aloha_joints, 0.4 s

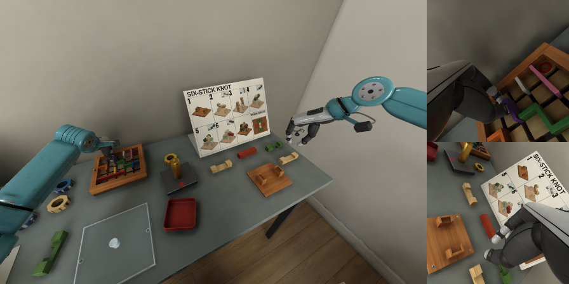R joints 101 85 -85 103 108 -61 -29, 481 -393 168, 0 0 -100, 72 69 0, 7, tips 15 31 125, 15 62 126, 6 44 74. L joints 66 29 -42 68 27 -71 36, 697 301 42, 2 3 -100, -97 -23 -3, 0, tips 15 -37 124, 16 -54 126, 6 -44 68. Torso joints 239. Base. Head -14 41. Camera 178 -21 501, 73 -18 -66, -24 -97 0
[1.146, 0.502, -0.737, 1.186, 0.470, -1.232, 0.633, 0.00, 0.015, -0.037, 0.124, 0.016, -0.054, 0.126, 0.006, -0.044, 0.068, 1.755, 1.477, -1.481, 1.804, 1.882, -1.072, -0.502, 0.07, 0.015, 0.031, 0.125, 0.015, 0.062, 0.126, 0.006, 0.044, 0.074, 0.239, 0.000, 0.000, 0.000, -0.246, 0.717]

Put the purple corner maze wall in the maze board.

[1.144, 0.501, -0.738, 1.182, 0.468, -1.227, 0.634, 0.01, 0.016, -0.040, 0.123, 0.017, -0.052, 0.125, 0.006, -0.044, 0.069, 1.755, 1.477, -1.481, 1.804, 1.882, -1.072, -0.502, 0.07, 0.015, 0.032, 0.125, 0.015, 0.062, 0.126, 0.006, 0.044, 0.074, 0.239, 0.000, 0.000, 0.000, -0.246, 0.717]
